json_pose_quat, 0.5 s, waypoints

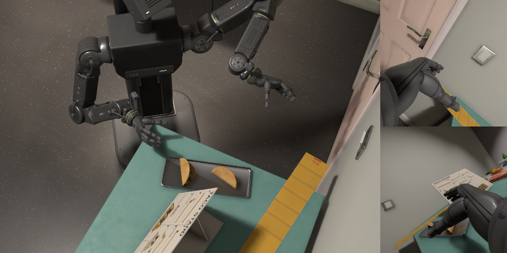R 427 6 120, 39 92 -5, 85 -34 39, 81, tips 13 -10 103, 18 89 104, 3 90 105, -11 90 102, -24 88 86. L 438 427 215, 96 12 -25, 12 -99 0, 81, tips 13 10 103, 18 -89 104, 3 -89 105, -11 -90 102, -24 -88 86. Base. Camera 1266 -45 1592, -49 9 -87, 18 98 0
{"right": {"position": [0.427, 0.006, 0.120], "rotation": [0.258, -0.512, -0.512, -0.640], "gripper": 0.081, "thumb": [0.013, -0.010, 0.103], "index": [0.018, 0.089, 0.104], "middle": [0.003, 0.090, 0.105], "ring": [-0.011, 0.090, 0.102], "little": [-0.024, 0.088, 0.086]}, "left": {"position": [0.438, 0.427, 0.215], "rotation": [0.037, -0.789, -0.050, -0.611], "gripper": 0.081, "thumb": [0.013, 0.010, 0.103], "index": [0.018, -0.089, 0.104], "middle": [0.003, -0.089, 0.105], "ring": [-0.011, -0.090, 0.102], "little": [-0.024, -0.088, 0.086]}, "base": [0.000, 0.000, 0.000]}

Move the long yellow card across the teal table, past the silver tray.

{"right": {"position": [0.428, 0.005, 0.110]}, "left": {"position": [0.440, 0.427, 0.206], "rotation": [0.028, -0.787, -0.060, -0.613], "middle": [0.003, -0.088, 0.105], "ring": [-0.011, -0.089, 0.102]}}
